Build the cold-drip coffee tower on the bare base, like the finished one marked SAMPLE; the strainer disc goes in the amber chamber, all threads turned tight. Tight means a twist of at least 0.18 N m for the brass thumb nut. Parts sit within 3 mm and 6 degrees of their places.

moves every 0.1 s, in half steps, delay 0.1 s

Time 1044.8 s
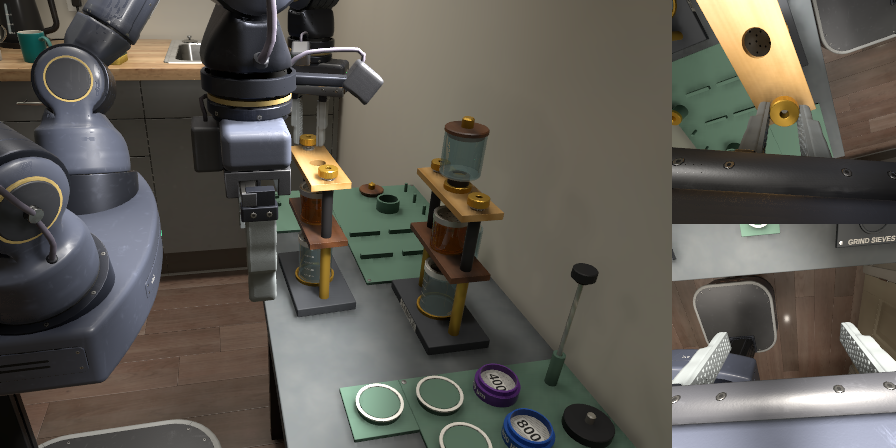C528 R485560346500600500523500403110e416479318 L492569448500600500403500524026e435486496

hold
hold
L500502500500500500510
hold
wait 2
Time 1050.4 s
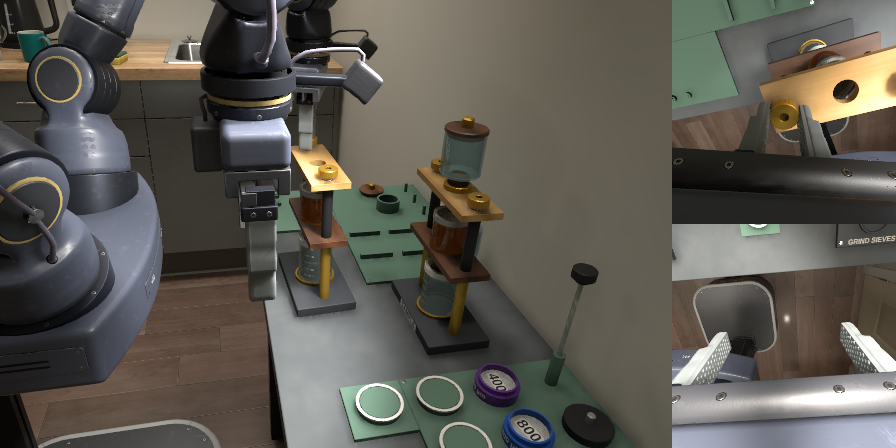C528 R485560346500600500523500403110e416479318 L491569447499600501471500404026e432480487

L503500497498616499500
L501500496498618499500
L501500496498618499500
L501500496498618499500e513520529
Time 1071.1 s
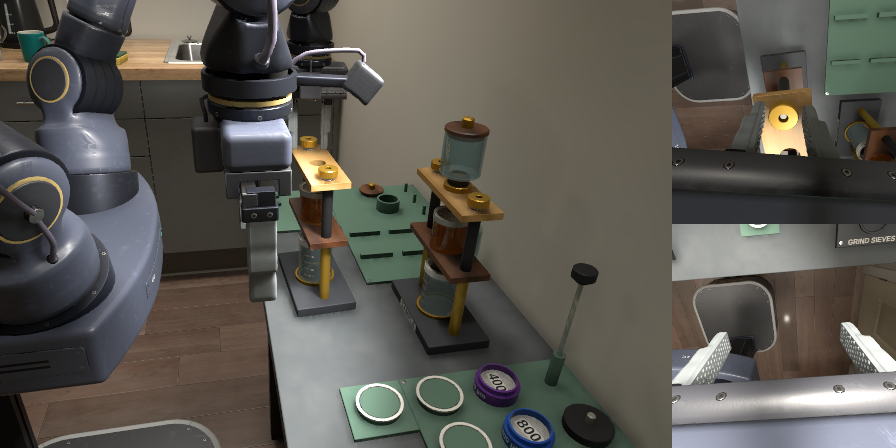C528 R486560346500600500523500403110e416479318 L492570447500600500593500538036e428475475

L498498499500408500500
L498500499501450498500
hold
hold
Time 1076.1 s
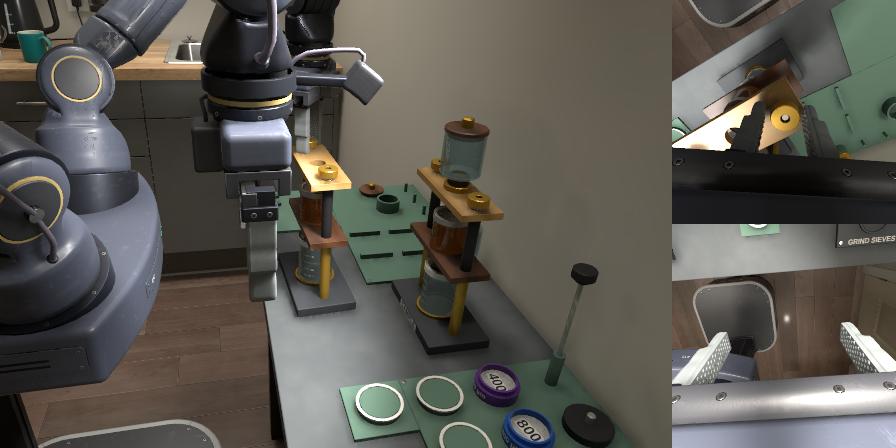C528 R486560346500600500523500403110e416479318 L491570447500600500523500597036e441496505

L498498499500388500500e487476480
L498498499500384500500
L498498499500384500500
L498498499500384500500
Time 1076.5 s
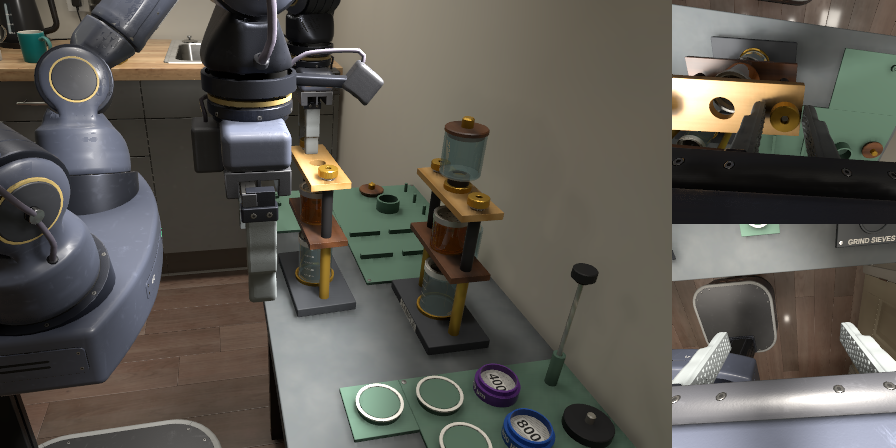C528 R486560346500600500523500403110e416479318 L491570447500600500455500589036e438491500

L498500499500384500500
L499498502501382498500
L498498501501382498500e489480480
L498498501500384500500
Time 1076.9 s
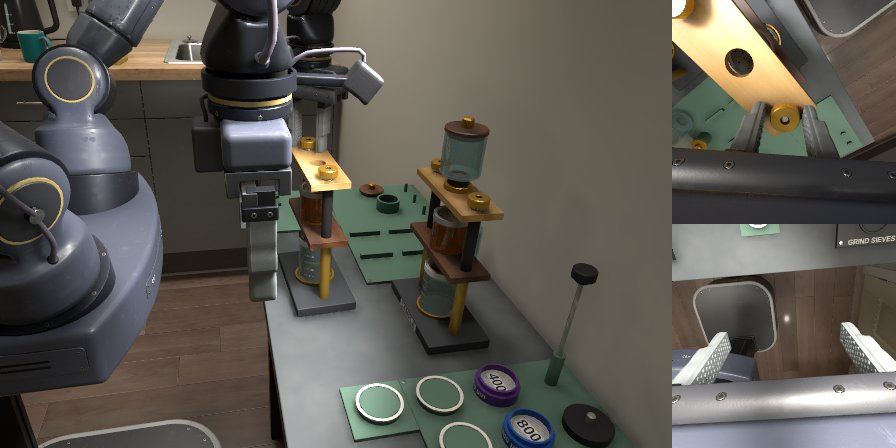C528 R486560346500600500523500403110e416479318 L492570447500600500402500518036e435486495

L498500499498382499500
L498500499500382500500
L496498499500384500500
L498498501500386500500
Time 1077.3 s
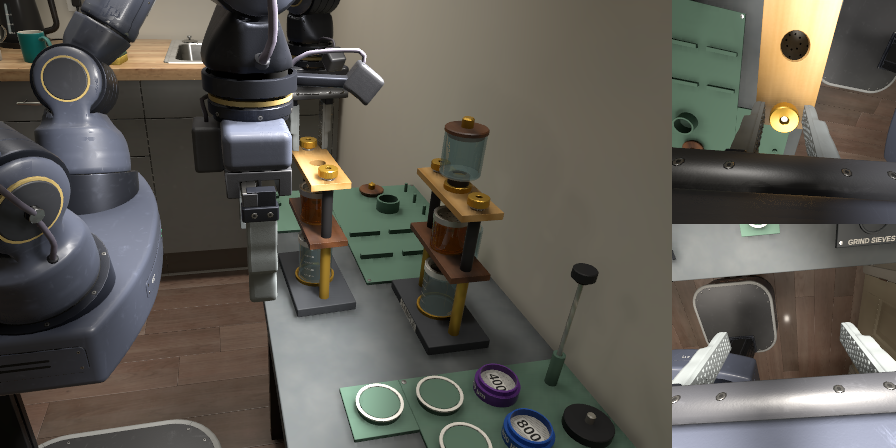C528 R486560346500600500523500403110e416479318 L491570447500600500421500439036e433482490

L498498501500386500500
L498498501500384500500
L498498499500382500500
L498500501500392500500e496492484
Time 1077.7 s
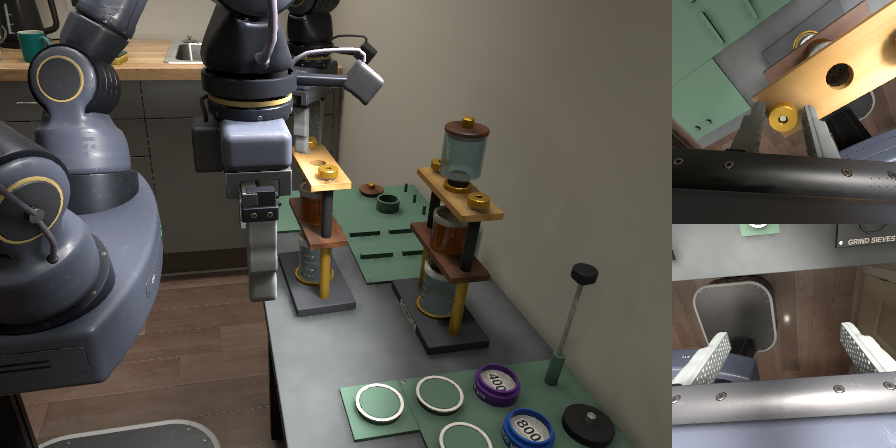C528 R486560346500600500523500403110e416479318 L491570447500600500489500401036e431479485

L498498499500428500500
L498498501500472500500
hold
hold
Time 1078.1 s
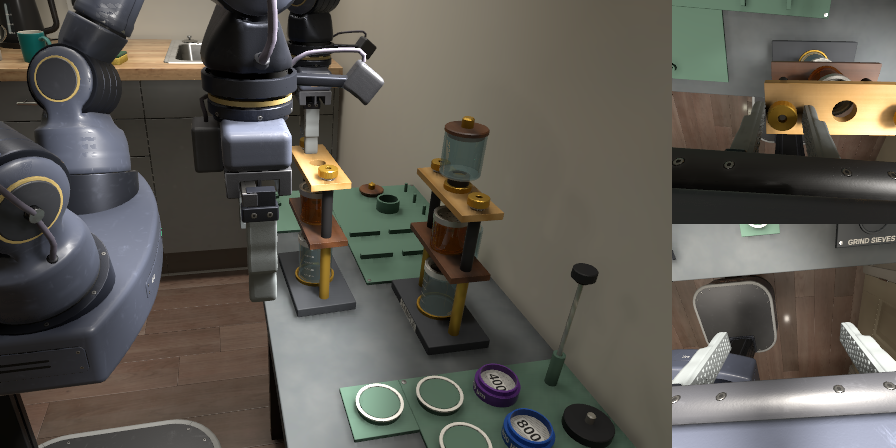C528 R486560346500600500523500403110e416479318 L491570447500600500522500402036e431478484

L498500501501500498484
hold
hold
L498498499
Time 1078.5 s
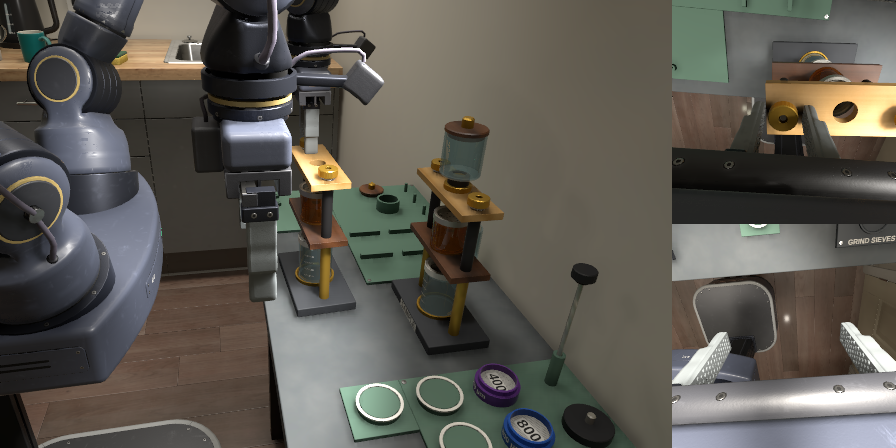C528 R486560346500600500523500403110e416479318 L491570447500600500522500402035e431478484

hold
hold
L498498499498508499500
L498498499498546499492
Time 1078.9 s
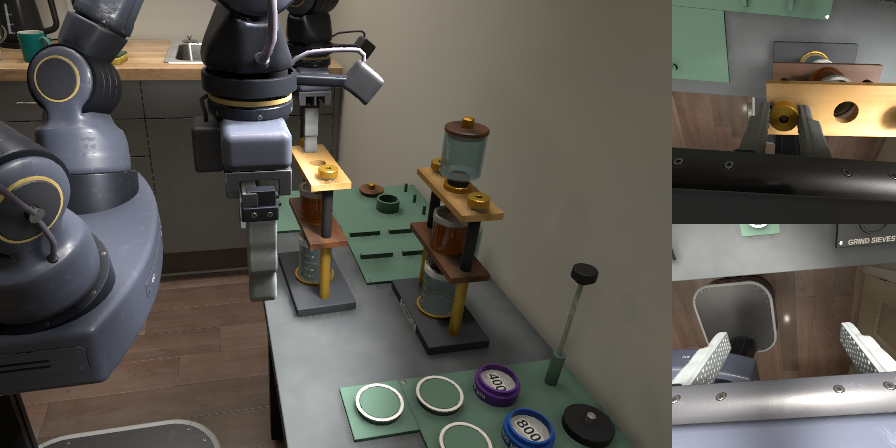C528 R486560346500600500523500403110e416479318 L491570447500600500520500402027e431478484

L498498499500588500500
L498498499500614500500
L498498499500616500500
L498500499500620500500
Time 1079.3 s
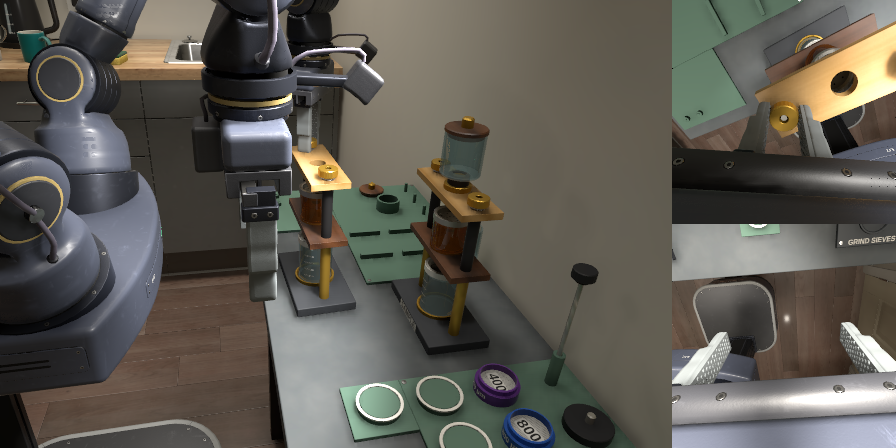C528 R486560346500600500523500403110e416479318 L492570447500600500454500411028e432480488

L498500499500620500500
L498500499500620500500e513520527
L498500499500612500500
L498500501500576500500
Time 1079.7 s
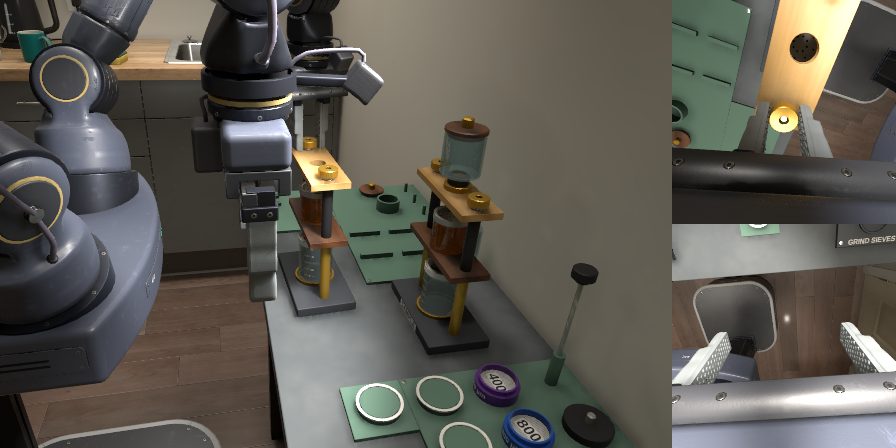C528 R486560346500600500523500403110e416479318 L491570447500600500402500479027e434484493

hold
hold
L498500501500502500500
hold
hold
L498500501500502500513
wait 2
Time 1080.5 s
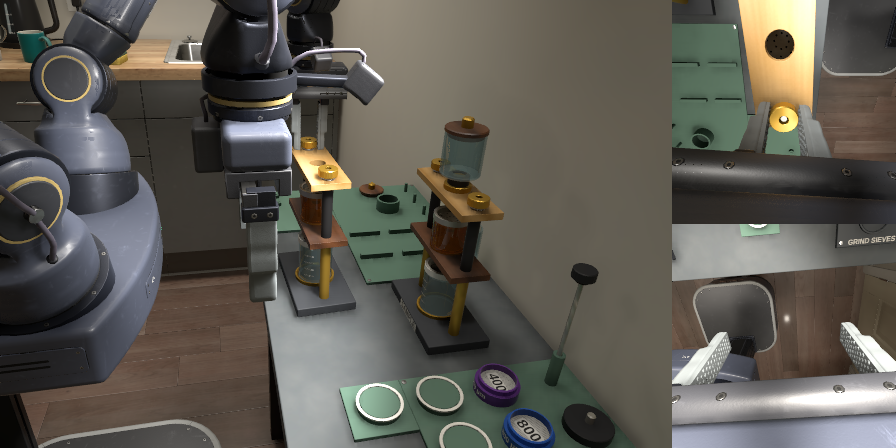C528 R486560346500600500523500403110e416479318 L491570447500600500401500486026e434484494

hold
hold
L498498499
L498492499501500498500
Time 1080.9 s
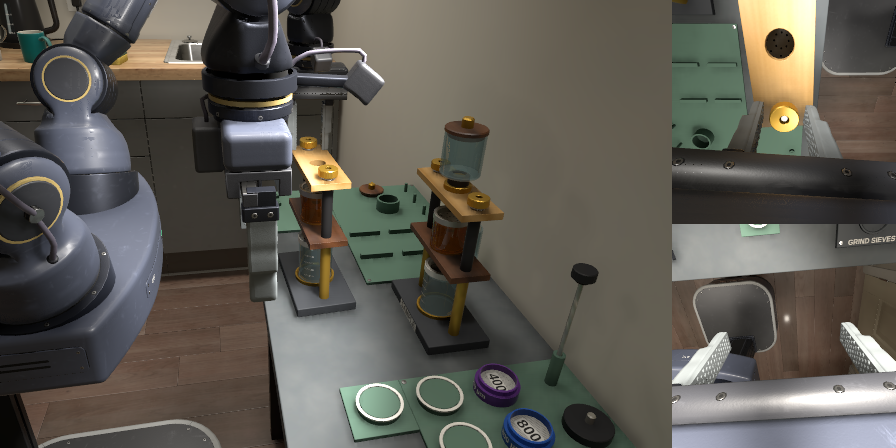C528 R486560346500600500523500403110e416479318 L491570447500600500401500486039e435484494

L504468501501496498500
L513444506501492498496
L538448513497482495500
L562470522496470491500
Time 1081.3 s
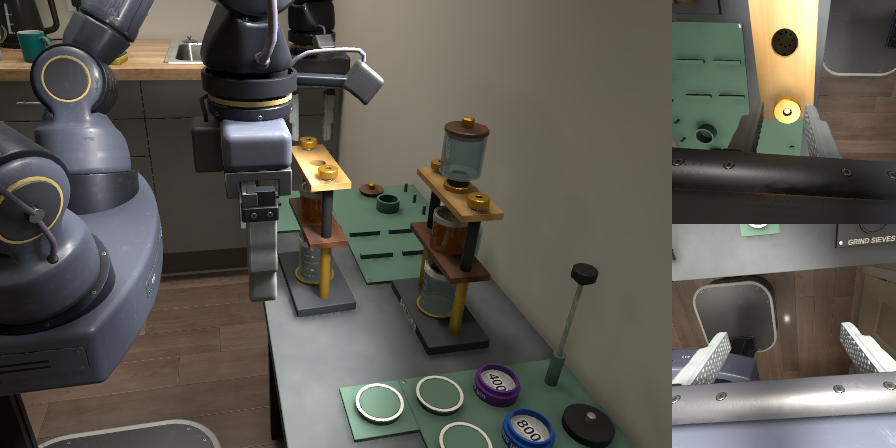C528 R486560346500600500523500403110e416479318 L494563448501600500402501483039e433483493

L577496528494464490500
L577514528494464490500
L575524527495464488500
L575530527493462488500
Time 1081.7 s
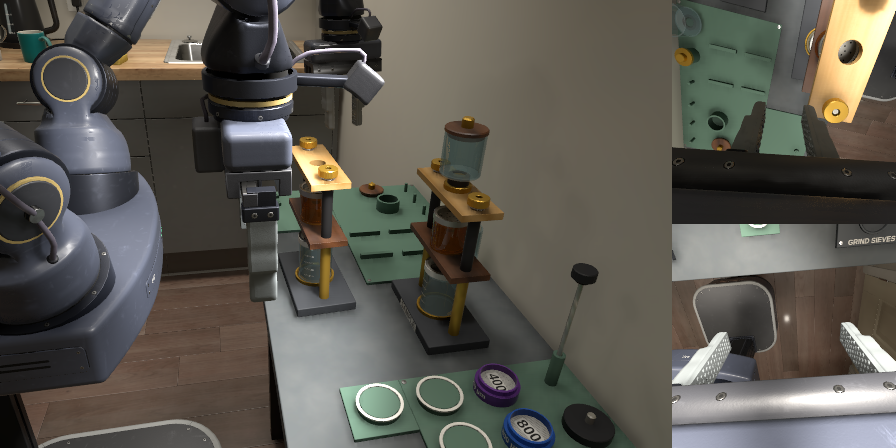C528 R486560346500600500523500403110e416479318 L511564453509600497411507456035e439487492

L577536528493462490500e543534504
L579540528493462490500e546538505
L578542526491464489500
L577544528491464489500
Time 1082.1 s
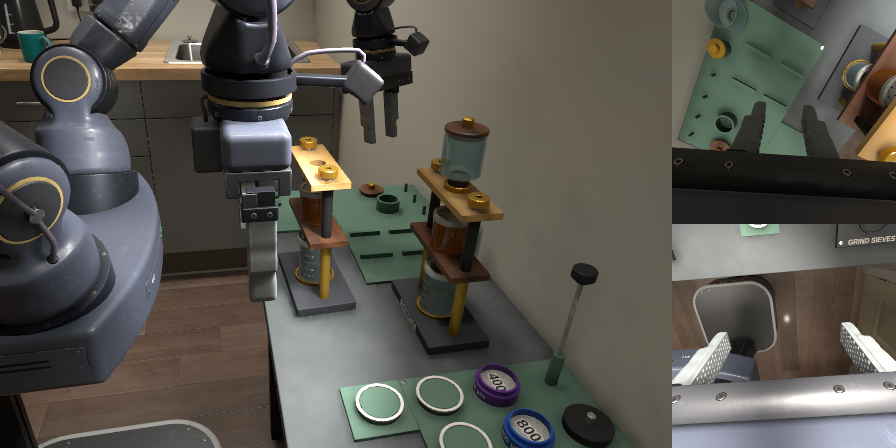C528 R486560346500600500523500403110e416479318 L526571458516599495424509436035e448494493

L577548530488464490500
L577548528488464490500
L575552527488464490500
L576558525488464490500
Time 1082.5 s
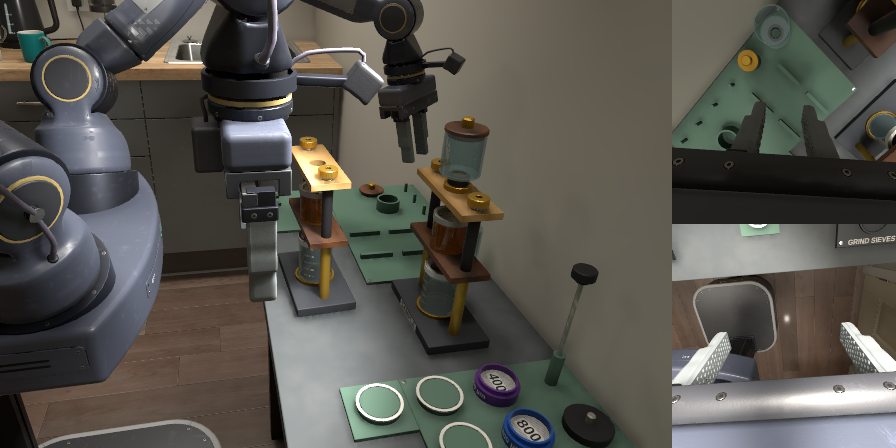C528 R486560346500600500523500403110e416479318 L542581464523597492443507418035e458503492

L576568525486464490500
L572572524488468492500
L553568519490476493500
L536562512493484494500
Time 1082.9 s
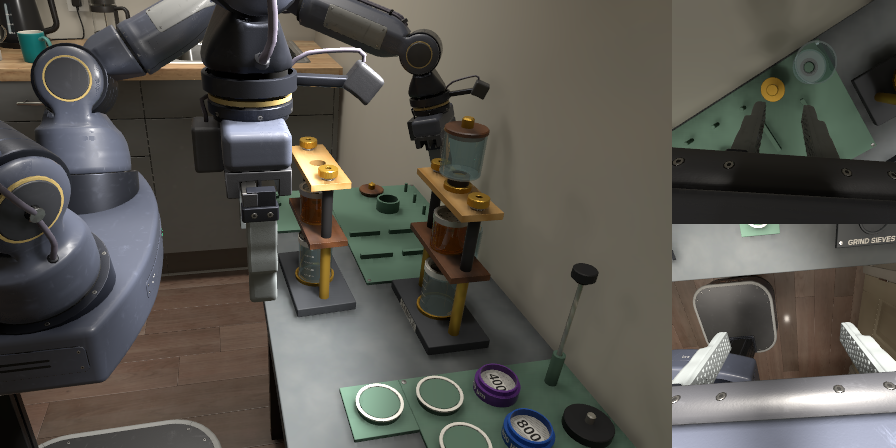C528 R486560346500600500523500403110e416479318 L558597469531595490466501406035e467517490

L517538507497492497500
L503514503
L498498501
hold
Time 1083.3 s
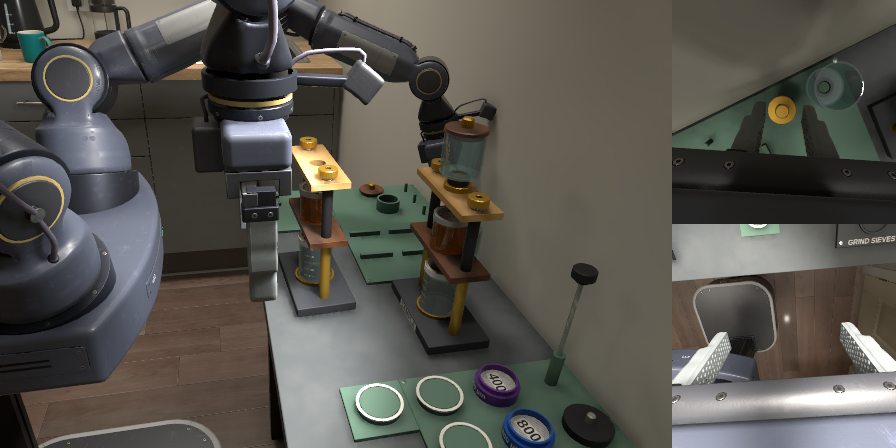C528 R486560346500600500523500403110e416479318 L561602470532594490470500405035e469521490

hold
hold
L498514499
L498532499
L498544501
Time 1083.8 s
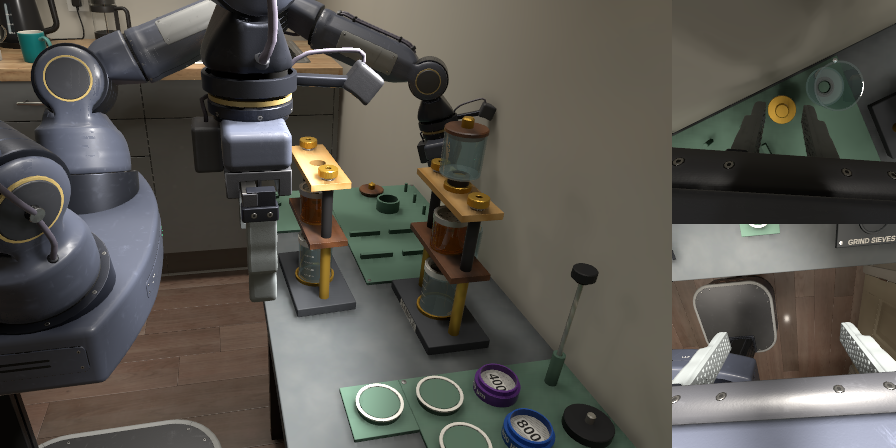C528 R486560346500600500523500403110e416479318 L561604470532594490469500405035e469522490

L498544501
L498538501
L498534499
L498518499
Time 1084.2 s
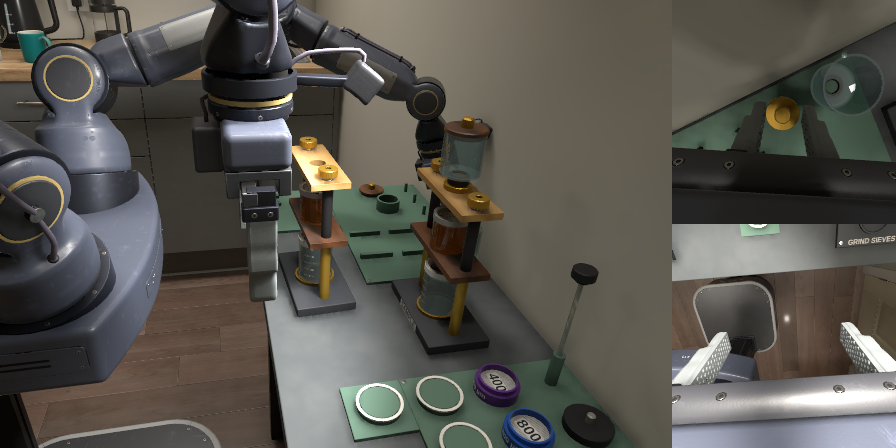C528 R486560346500600500523500403110e416479318 L561612470532594490469500405035e471527490

hold
hold
L498498501500500500464
hold
hold
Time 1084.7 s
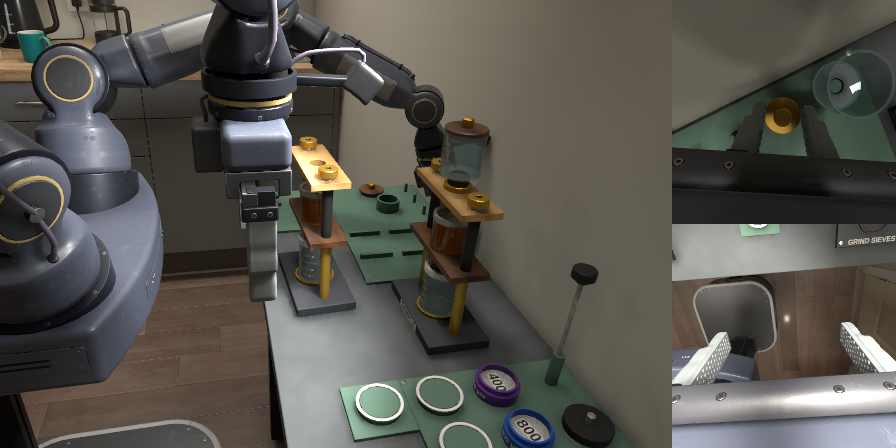C528 R486560346500600500523500403110e416479318 L561614470532594490469500405035e471527490

L498498499
hold
hold
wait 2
L498472499
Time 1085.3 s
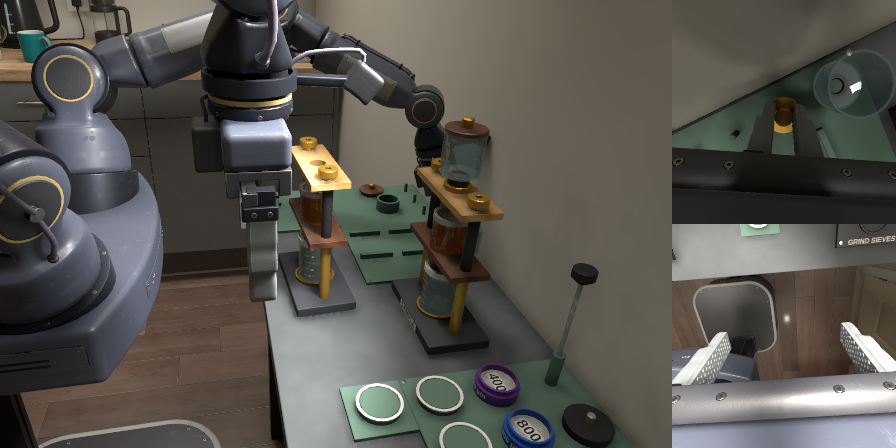C528 R486560346500600500523500403110e416479318 L561614470532594490469500405017e471527490

L496446499
L488430492e482460505
L473432484e477452508
L456430477
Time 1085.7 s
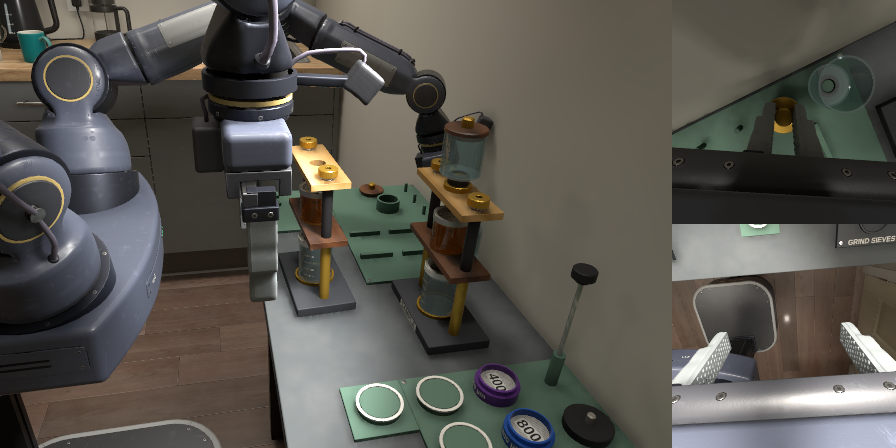C528 R486560346500600500523500403110e416479318 L559604469532594490469500405017e468519490

L445424468
L432418460
L427420457
L423422456
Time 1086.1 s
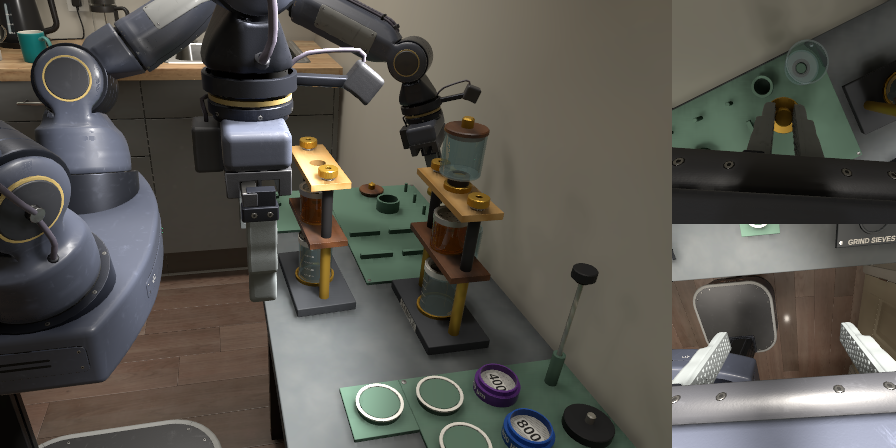C528 R486560346500600500523500403110e416479318 L548589462533594490469500405017e458503490

L419424455
L418426452
L420428453
L420430453
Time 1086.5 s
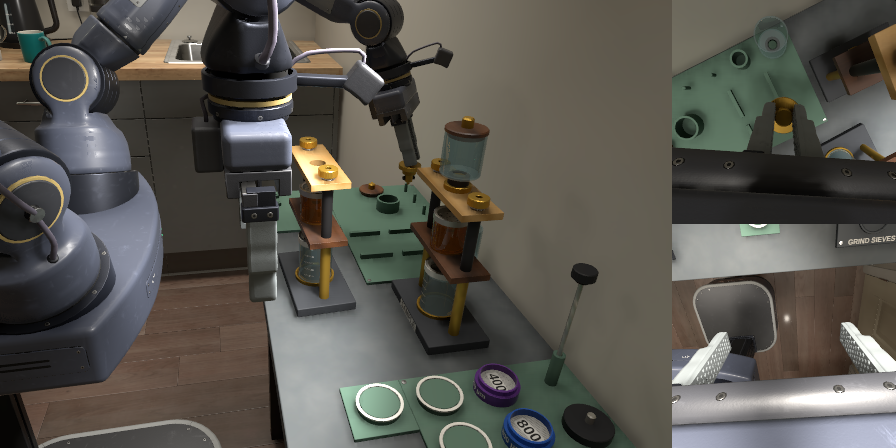C528 R486560346500600500523500403110e416479318 L532574453533594490470500405017e445488488

L416430452
L415432449
L415436449
L413440449
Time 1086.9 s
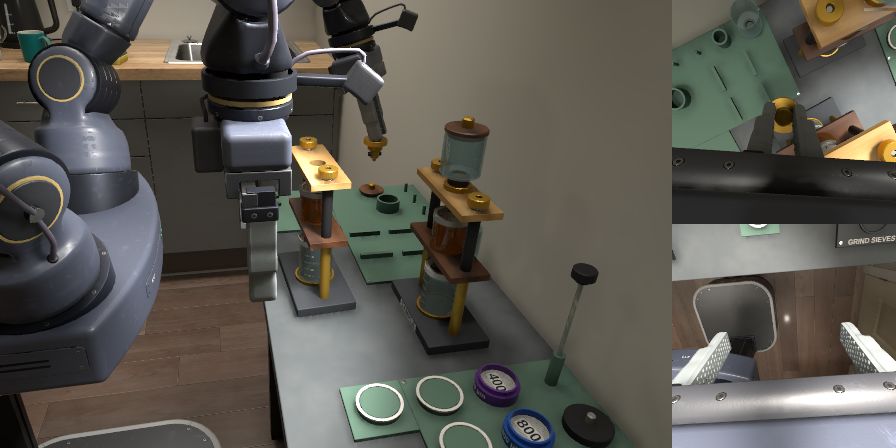C528 R486560346500600500523500403110e416479318 L513559441533594490470500405017e430479486

L413450449
L425476456e455484498
L445504468
L471512486
